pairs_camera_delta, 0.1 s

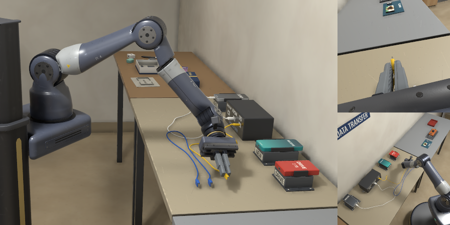R 169 178 1517, 15 73 -67, -96 -5 -27, 6. Base. Camera 696, 5 -95 -31

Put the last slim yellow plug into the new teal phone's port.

position x=+14 y=-17 z=+24 rotation rx=-6.8 ry=-15.1 rz=+5.3 grip=-6 | base forward=+0 left=+0 turn_left=+0.0
